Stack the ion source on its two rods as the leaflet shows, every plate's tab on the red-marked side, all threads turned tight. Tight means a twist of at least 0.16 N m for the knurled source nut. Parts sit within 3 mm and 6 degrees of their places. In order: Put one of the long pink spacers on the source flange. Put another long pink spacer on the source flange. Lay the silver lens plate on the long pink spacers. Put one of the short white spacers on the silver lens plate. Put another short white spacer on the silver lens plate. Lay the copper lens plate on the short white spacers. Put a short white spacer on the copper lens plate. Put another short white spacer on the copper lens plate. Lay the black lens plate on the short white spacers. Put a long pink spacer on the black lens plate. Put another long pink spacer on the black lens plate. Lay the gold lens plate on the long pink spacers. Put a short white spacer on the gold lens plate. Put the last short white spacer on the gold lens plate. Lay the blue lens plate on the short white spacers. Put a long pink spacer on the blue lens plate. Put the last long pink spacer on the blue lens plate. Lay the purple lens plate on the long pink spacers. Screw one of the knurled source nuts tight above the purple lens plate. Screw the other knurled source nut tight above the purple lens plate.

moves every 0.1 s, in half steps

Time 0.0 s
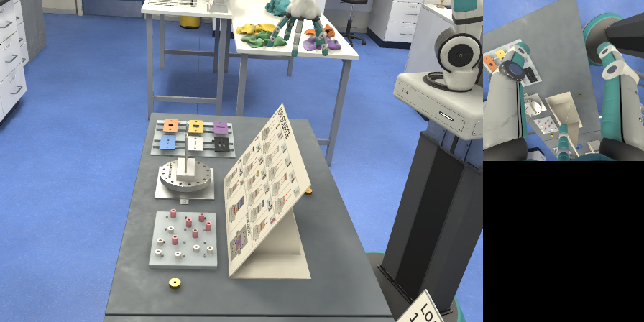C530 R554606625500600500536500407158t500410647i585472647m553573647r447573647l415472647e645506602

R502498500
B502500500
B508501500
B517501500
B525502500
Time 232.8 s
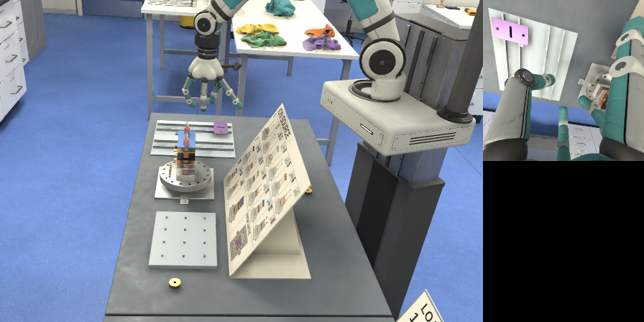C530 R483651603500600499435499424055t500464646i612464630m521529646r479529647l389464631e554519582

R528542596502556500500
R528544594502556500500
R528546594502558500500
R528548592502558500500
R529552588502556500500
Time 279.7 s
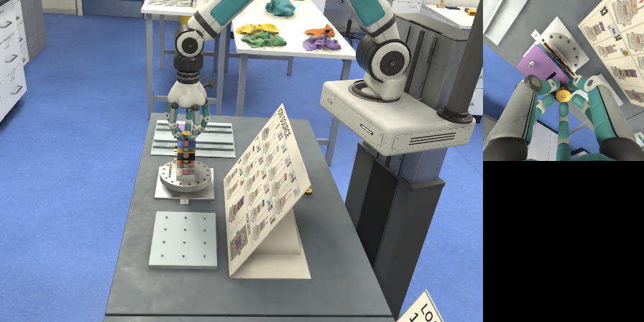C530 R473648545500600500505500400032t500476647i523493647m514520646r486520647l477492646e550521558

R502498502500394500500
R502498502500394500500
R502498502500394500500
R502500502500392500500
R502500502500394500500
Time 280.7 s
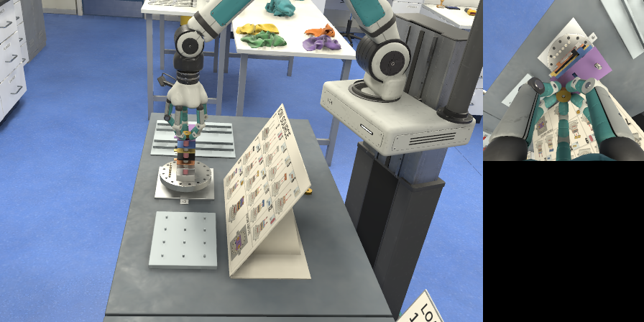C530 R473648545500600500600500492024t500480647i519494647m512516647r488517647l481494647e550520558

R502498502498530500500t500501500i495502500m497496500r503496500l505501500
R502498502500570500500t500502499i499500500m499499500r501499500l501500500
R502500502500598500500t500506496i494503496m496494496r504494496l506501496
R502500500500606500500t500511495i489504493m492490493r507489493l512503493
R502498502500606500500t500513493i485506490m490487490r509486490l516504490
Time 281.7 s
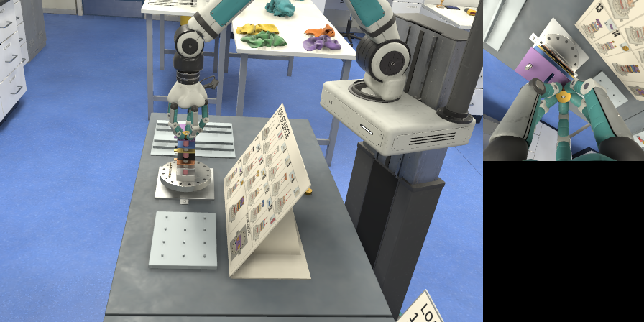C530 R473649545500600500478500403020t500482647i517494646m511514646r489515646l482495646e550521558

R502496502500606500500
R502496502500606500500
R502496502500606502500m489489492r508487492
R502496502500606502500
R500496502500606500500
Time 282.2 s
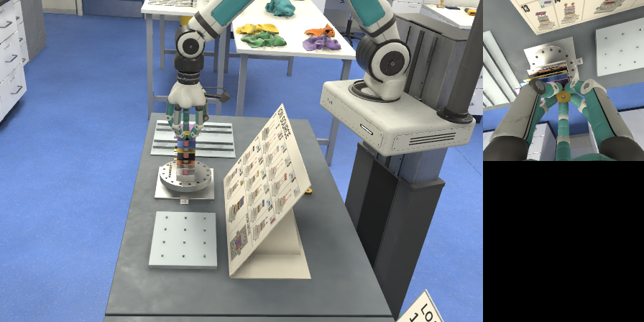C530 R473649545500600500410500456020t500482647i517494646m511515646r489515646l482495646e551520558

R500496502500606500500
R502496502500606500500
R502496502498606500500
R502496502498606500500
R502496502500606500500
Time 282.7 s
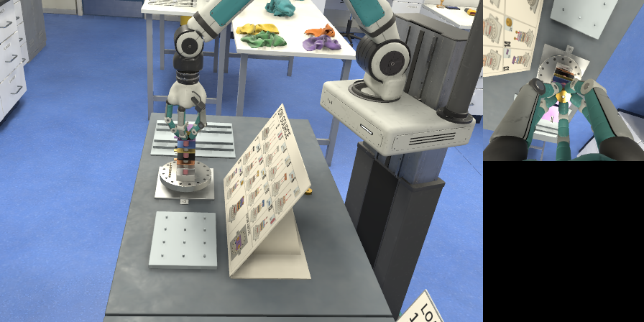C530 R473649545500600500414500550020t500482647i517494646m511515646r489515646l482495646e550521558

R502496502502606500500
R502496502500606500500m489490491l515502492
R502496502500606502500
R502496502500606502500
R504496502500606500500
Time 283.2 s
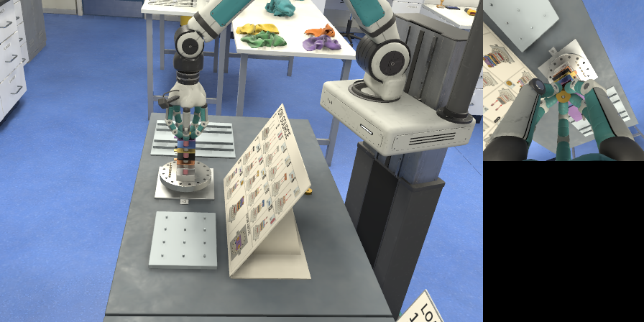C530 R473649545500600500504500600020t500482647i517494646m510515646r489515646l482495646e550521558

R502496502500606500500
R502496502500606500500
R504496502500606500500
R504496502500606500500
R504496502500592500500
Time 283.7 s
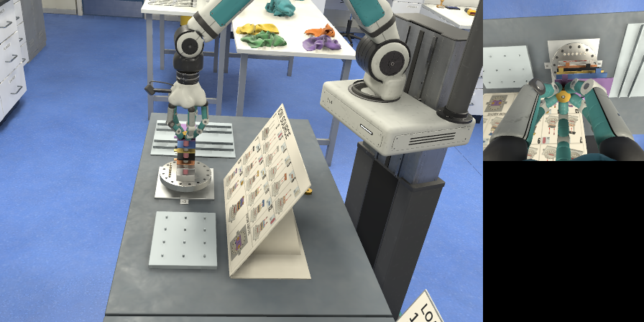C530 R473649545500600500580500560020t500482647i517494646m510515646r489515646l482495646e550521558

R502496502500554500500
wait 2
R502496500500500500500t500510495i489505494m491490494r509489493l514502493
Rt500505498i495502497m496496497r504495497l506501497
Rt500499500i500499500m500500499r499500500l499500500
R504496502500494500500m500500499r499500500
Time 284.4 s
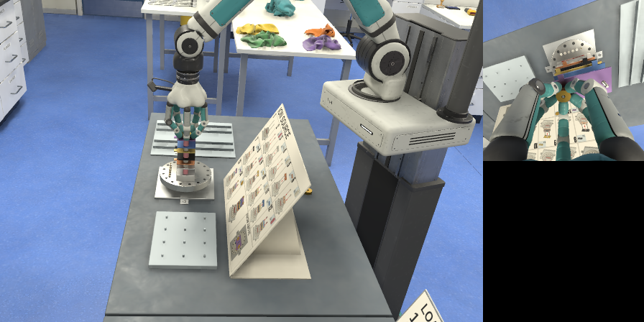C530 R473649545500600500592500540023t500481647i518494647m511516646r488516647l481494646e550521558

R504496502500458500500i501500500m500501500r499500500
R502498500500418500500t500500499m500501500r500501500l500500499
R502498500500398500500t500499499i502500499m501502500r499502499l499499499
R502498502500394500500t500496499i503498499m503503500r498504499l496499499
R502498502500394500500t500495500i504498499m503503500r498503500l496499500
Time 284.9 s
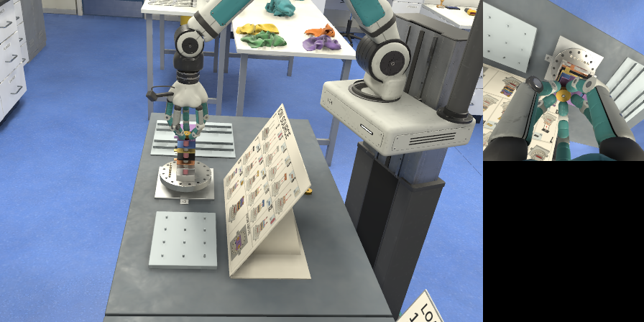C530 R473648545500600500536500593029t500478646i520493646m512518646r486518646l479493645e550520558

R502498502500394500500t500497500i503499500m502502500l498499500
R502498502500394500500l499500501
R502498502500394500500i501500501m500500501l500500501
R502500502500394500500
R502500500500394500500
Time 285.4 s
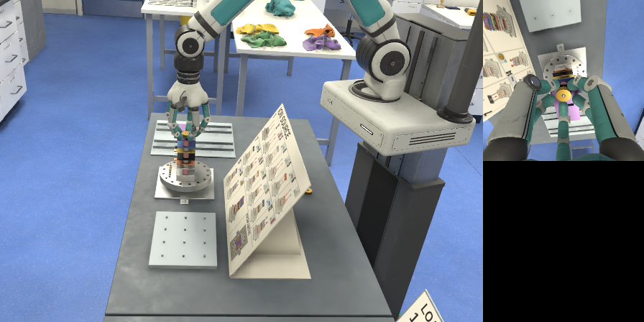C530 R473648545500600500450500587033t500476646i523493646m514520647r486519647l477493647e550520558

R502498500500394500500
R502498502500394500500m501500500
R500498502500394500500
R500498502500394500500
R502498502500394500500
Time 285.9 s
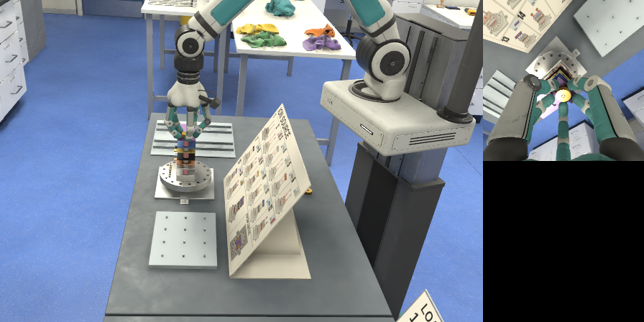C530 R473648545499600500400499496033t500476646i523492647m515520647r486519647l477493647e550520558

R502498502500396498500
R502498502500396500500
R502498502500394500500
R502498502500404500500t500502500i498501500m498498500r502498500l502500500
R502498500500442500500t500505500i495502500m497496500r503496500l505501500
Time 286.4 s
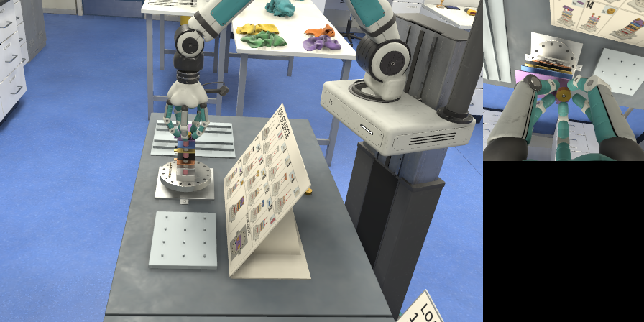C530 R473648545500600500441500419031t500477646i523493647m514519647r486519647l478493647e550520558

Rm497496500r503496500
Rt500505500i495501500m497495500r503496500l505502500
Rt500505500i495501500m497495500r503496500l505502500
R502498502500502500500t500499500i495501500m498497500r501499500l501500500
R502500502500510500500t500505497i493502496m495493496r505493496l508502496
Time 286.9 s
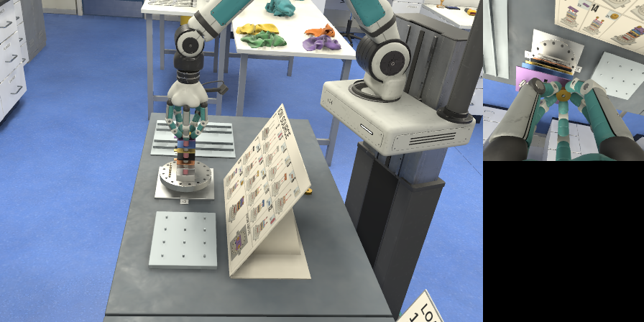C530 R473648545500600500443500418023t500480647i518494648m512515648r488516648l481494648e550520558

R502500502500542500500t500513492i482506488m488484488r512484488l519506488
R502500502500574500500t500519489i475508482m484478482r516478482l526508482
R502498502500590500500t500514492i480507487m486483486r513482486l521506486
R502496502500592500500t500516491i479508486m484482485r514480485l524506485
R502496502500592500500t500517490i476510484m482481483r515478483l526506483
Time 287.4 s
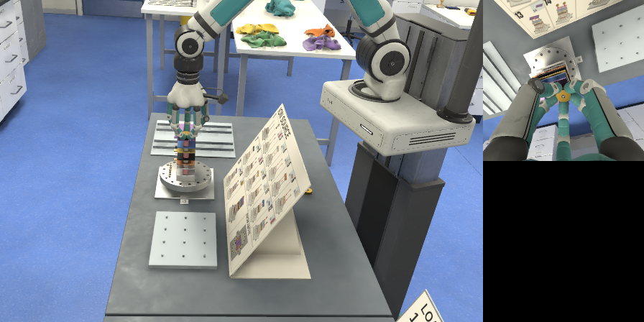C530 R473649545500600500403500475019t500482646i516494646m512513647r490515646l483495646e550521558

R502496502500592500500t500519488i474511481m480479480r516476480l529506480
R502496502500592500500
R502496502500590500500
R502496502500590502500i474510481
R502496502500590502500
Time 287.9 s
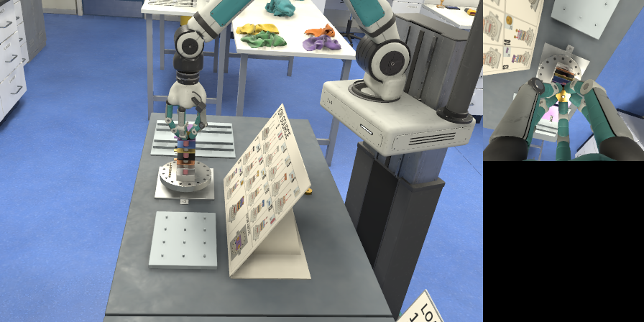C530 R473649545500600500413500549019t500482646i516495646m511513646r489514646l483495646e550521558

R502496502500580500500
R502496502498572500500
R502496502500568500500
R502496502500564500500t500513493i482508488m484486487r512483488l522503487
R502496502500556500500t500515492i479510486m481485485r512480486l524502485
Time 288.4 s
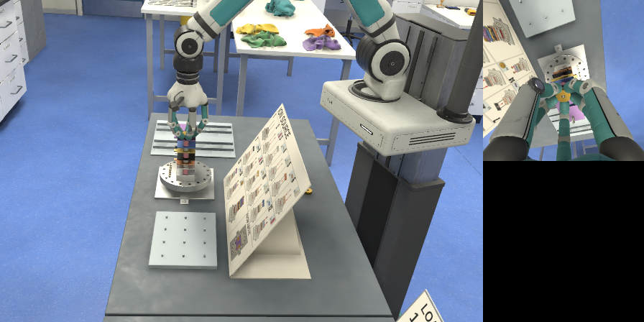C530 R473649545500600500467500594019t500482646i515492646m513512646r492516646l482497646e550521558

R502496502500546502500t500517490i477512483m478483482r512477483l528501482
R502496502500532500500t500519489i475515481m476481480r513474481l530501480
R502496502500520500500t500519488i476517481r511474481l531500480
R502496502500516500500r510473481
R502496502500514500500i477518481m478480480l528507481
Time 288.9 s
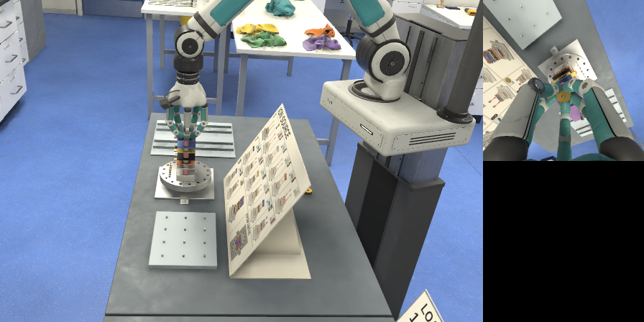C530 R473649545500600500490500600019t500483646i515491646m511514646r493516646l485491646e550521558

R502496502500514500500r509472481l526510481
R502496502500516500500
R502496502500516500500
R502496502500516500500i477519481m479479480r508471481l526510481
R502496502500516502500
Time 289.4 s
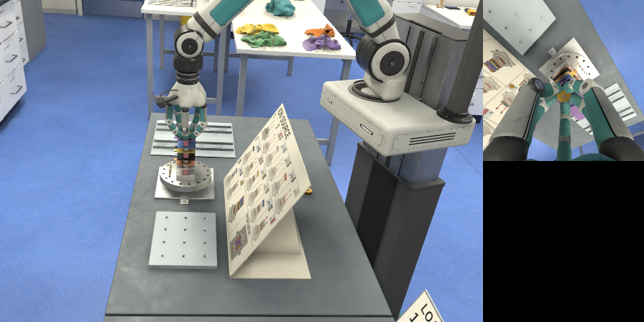C530 R473649545500600500503500600019t500483645i515492646m511514646r492516646l484492646e550521558

R502496502500516502500
R502496502500516500500t500518489i478520481m479479479r507470480l527510481
R502496502500516500500
R502496504498516500500i478521481r506469480
R502498502500496500500i479522481m477480479r505468480l528508480
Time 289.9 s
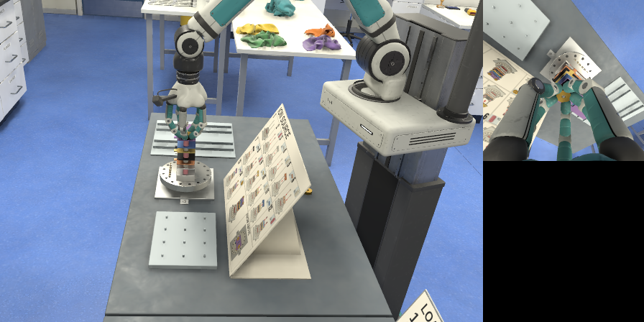C530 R473649545500600500514500599019t500483645i515492646m512513646r493517646l483494646e550520558

hold
Ri479522481r504467480l528507481
Rt501518489i477513482m478480480l527509481
Ri479499488m480480481l527512481
R498498498500504502500t501520488i480490490m489477483r510477483l525514481
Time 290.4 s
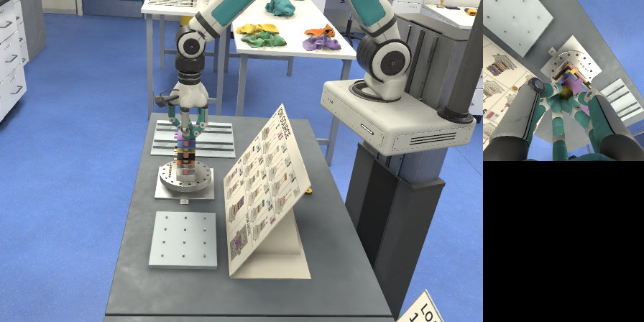C530 R474649545500600501510499600014t500483645i509515637m492510637r485498640l490490644e550520558

R492498502500508502500t500520488i485484496m503483492r520493487l519516484
R492498502500512502500t500512493i490491497m498492495r509494493l512511491
Rt500502499i498498499m500498499r502499499l502502499
Rt500499500i500500499m500500499r499500500l499500500
Ri501500500m501500500r499500500
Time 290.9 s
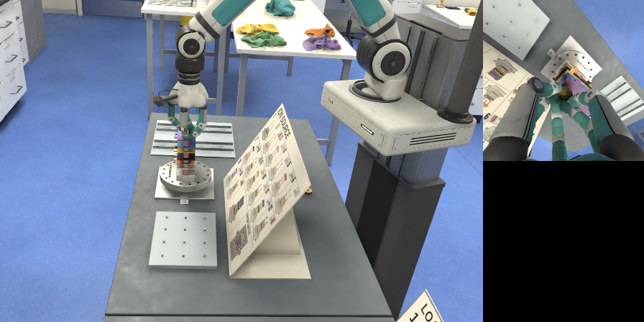C530 R474649545500600501515499599017t500481646i510515637m491511638r484499641l488488645e550521558

Rt500500499i501500500m502500500r500501500l499502499
Rt500496500i507492504m508506504r498508502l495502500
Rt500493500i512491505m517508506r498512503l492501501
Rt500494501i514487507m522512508r501516504l492501501
Ri514482508m528509509r502514504l492503502
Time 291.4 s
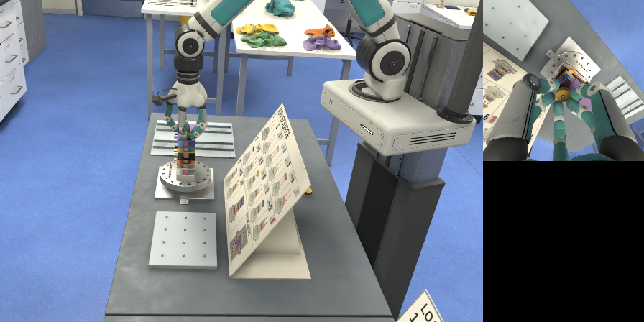C530 R473648545499600501515499599030t500475646i521505643m506521643r482512644l480489646e550521558

Ri508487505m523508506r503510503l495503501
Ri502490502m507500502r502506501
Rm498497500r501503501l498501500
Rm494496499r500502500
R502498502
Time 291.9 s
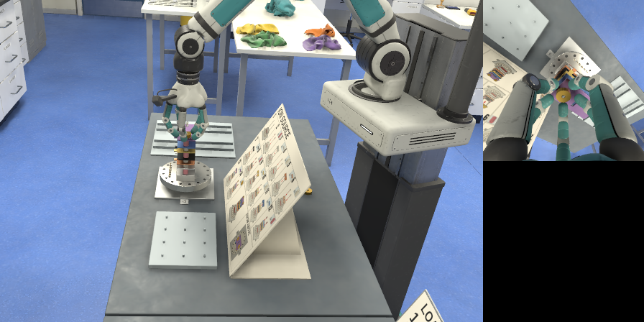C530 R473649545499600501515499599037t500474647i525492646m516522647r485520646l475492646e550521558

Rr500501500
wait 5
R502500500
hold
hold
hold
R502478502t500501500
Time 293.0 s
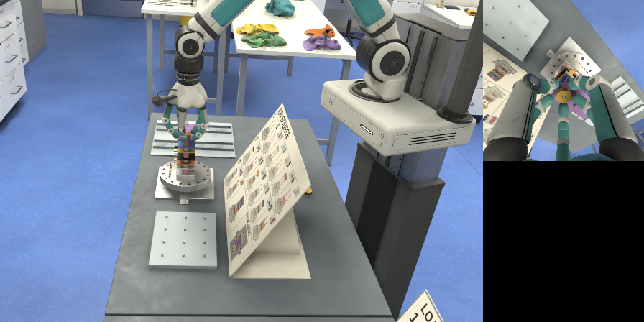C530 R473649545499600501515499599036t500474647i525492646m516521647r485521646l475492646e550521558

R506456502500496500500t500504498i495501498m497495498r503496498l505502498
R520436499500474500500t500501500i499500500m499499500r501500500l501500500
R536428496500450498500
R553430493500436498500r499501501
R564440494500428498500
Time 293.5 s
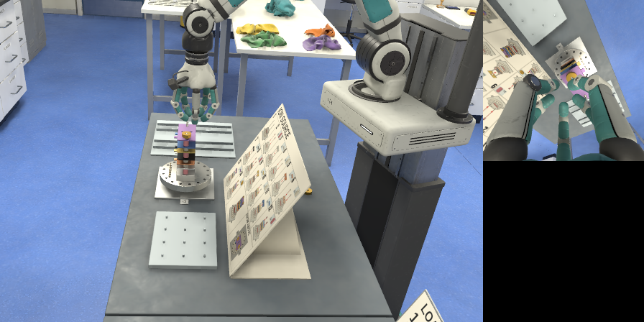C530 R480633544500600501484499599033t500475647i524492646m514520646r486520646l477492646e563513559

R571446492500424500500
R573450492500424498500
R575454493500424498500
R575456493500424498500
R577458491500424498500
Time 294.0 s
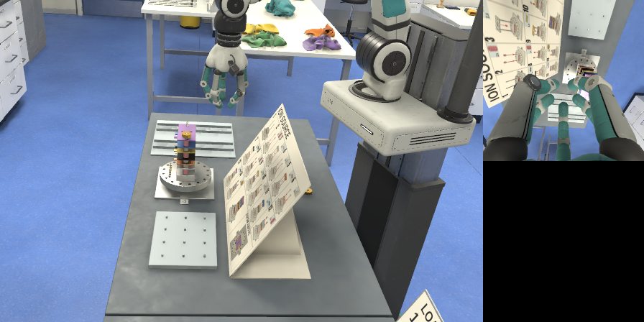C530 R499620541499600501423499564034t500475647i524492646m514520646r485520646l476492646e584505562

R579458491500424498500
R579460493500428498500
R575464493500434498500
R562472494500456498500
R544480497500480498500
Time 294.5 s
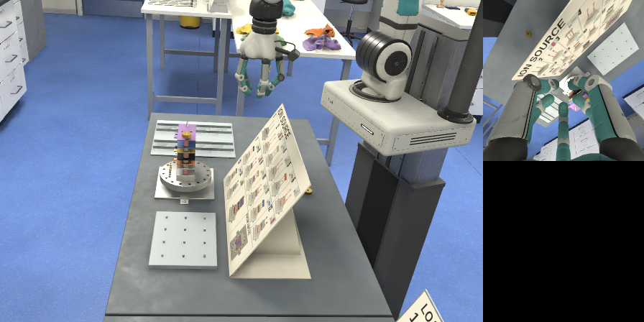C530 R519611539499600501400499509034t500475647i524492646m514520646r485520646l476492646e606503568

R522490499
hold
hold
hold
hold
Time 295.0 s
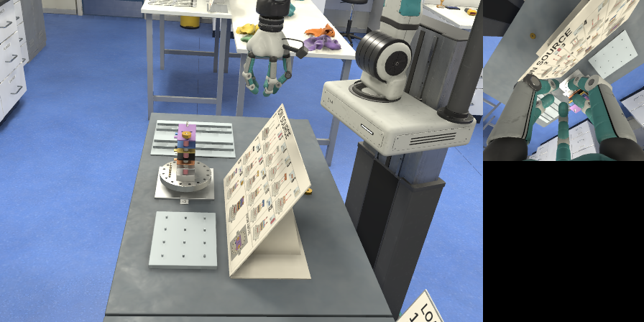C530 R521610538500600501400500507034t500475647i524492646m514520646r485520646l476492646e608503569

hold
B496500500
B485500500
B470500500
B456500500
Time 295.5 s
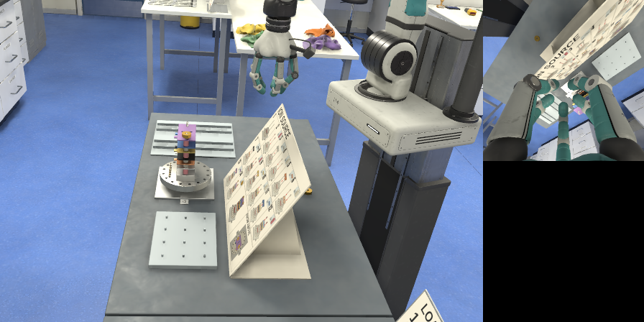C530 R529610541500600501400500507034t500475647i524492646m514520646r485520646l476492646e614503571

B447500500
B443500500
B445501500
B453501500
B465500500
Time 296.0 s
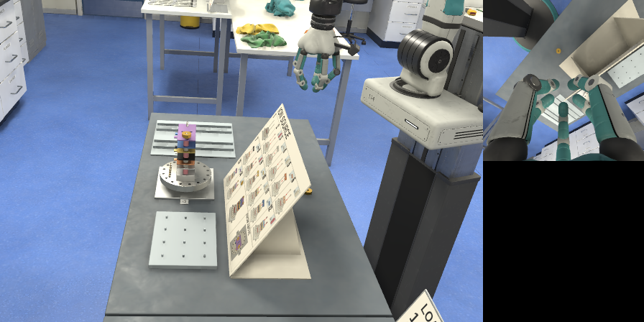C530 R556609551499600501400499507034t500475647i524492646m514520646r485520646l476492646e641503581

B480499500
hold
hold
hold
hold
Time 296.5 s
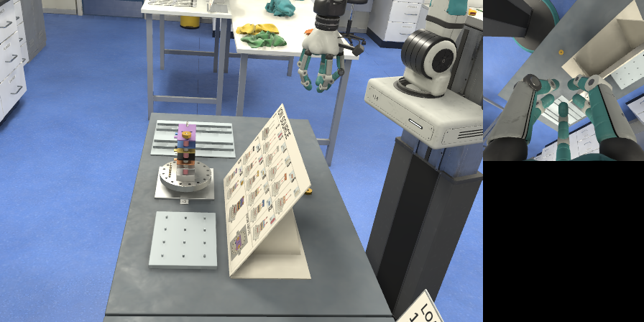C530 R558610552500600501400500507034t500475647i524492646m514520646r485520646l476492646e645503583

hold
hold
hold
hold
R508516494498494500500
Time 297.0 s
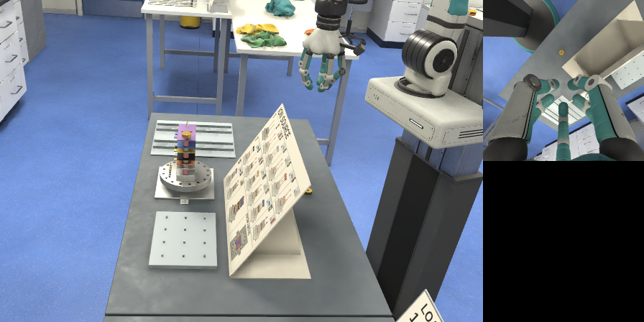C530 R558610552500600501400500507034t500475647i524492646m514520646r485520646l476492646e645503583

R519536487498484500500
R525560483498464500500
R525580481500442500500
R523594483500430500500
R519598487500426500500
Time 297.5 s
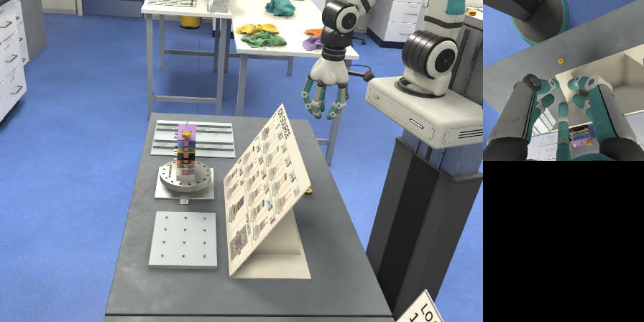C530 R564627548500600500405500468034t500475647i524492646m514520646r485520646l476492646e638503580

R512598493498424500500
R508600496498424500500
R502600500498424500500
R498600502500424500500
R496600508500426502500
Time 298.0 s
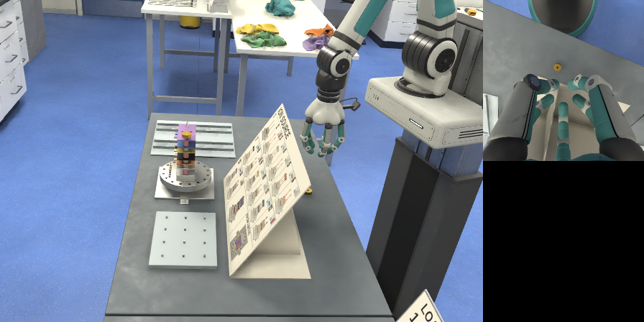C530 R566657547501600500455501411034t500475647i524492646m514520646r485520646l477492646e616507570

R493600510498426502500
R489596513498434502500
R487588513500444502500
R491568511500466500500
R496546508
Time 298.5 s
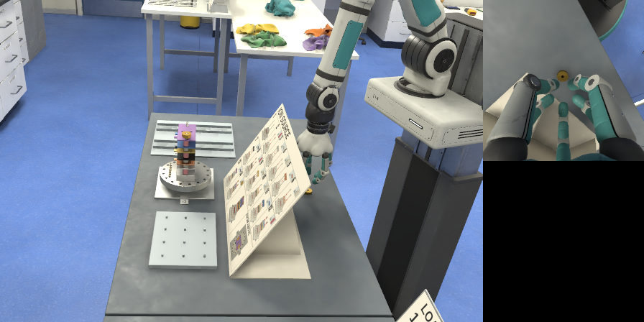C530 R563680549501600500501500400034t500475647i524492646m514520646r485520646l476492646e591520561

R500524506500498502500
R500508502
hold
hold
hold
R506508508
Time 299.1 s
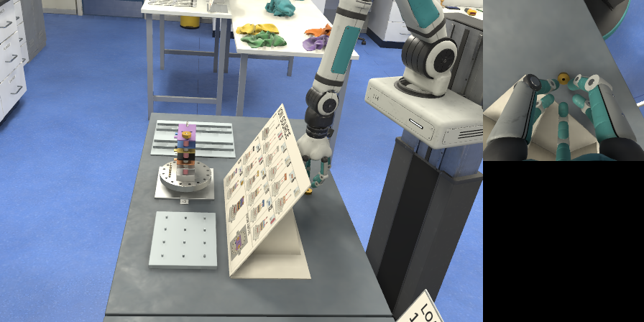C530 R562683549500600500501500400034t500475647i524492646m514520646r485520646l476492646e588522560

R509520513
R509530513
R507536510
R504534506
R504524504
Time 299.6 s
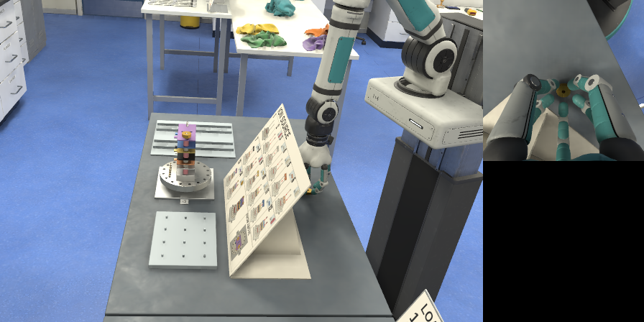C530 R564691551500600500501500400034t500475647i524492646m514520646r485520646l476492646e582528558

R504512504
hold
hold
hold
Rt500504500i498501500m498497500r502498500l502501500
Rt500505500i496501500m497496500r503496500l504502500
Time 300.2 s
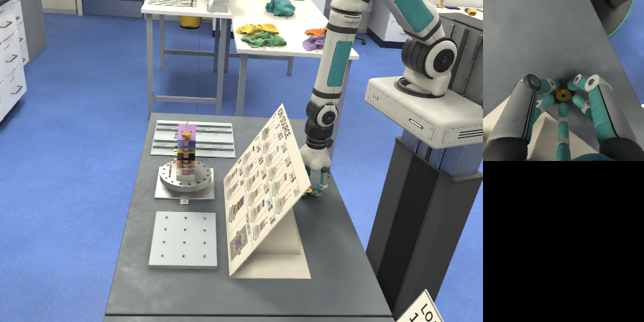C530 R564692551500600500501500400033t500476647i524492646m514520647r485520647l477492646e580529558

Rt500505500
Rt500505500i496501500m497496500r503496500l504501500
Rt500505500i496501500m497496500r503496500l504501500
Rt500503500i496501500m497496500r503496500l504501500
Rt500500499i496502500m500500499r500500499l505502500
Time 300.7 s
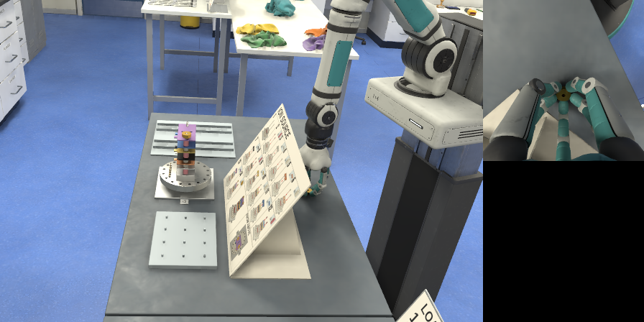C530 R564692551500600500501500400022t500481648i519494647m511516648r488516648l481494647e580529558

Rt500504498i497501498m497495497r503496497l504501498
Rt500509496i492503495m493491494r507491494l509503495
Rt500513494i487504492m490486491r510486491l514505491
Ri486505492m490486491r510486491l514505491
hold
hold
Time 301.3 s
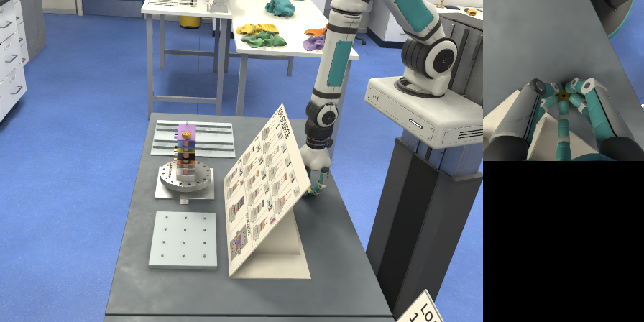C530 R564692551500600500501500400020t500483647i518494646m511515647r490515646l483494646e580529558

Rl513505493
Rr508486492
hold
hold
R500478502
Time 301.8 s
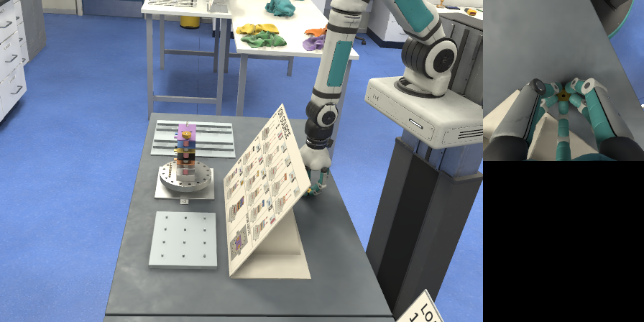C530 R564692551500600500501500400020t500483647i517494646m510515647r489515646l483494646e580529558

R502454500
R508428496500498500500
R511412491500492500500
R511398489500486500500
R509392489500478500500
